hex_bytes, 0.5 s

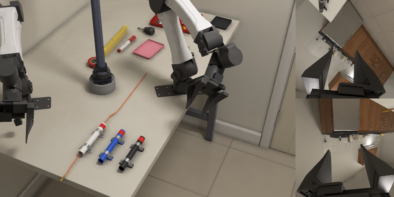R -406 927 917, 18 31 -93, 95 18 24, 75. L 161 922 1056, -36 48 -80, 86 50 -9, 55. Camera 1836, 0 64 77, 100 -1 0

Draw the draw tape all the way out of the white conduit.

8007FF8008008008000009D3312AEE733B28AF9712
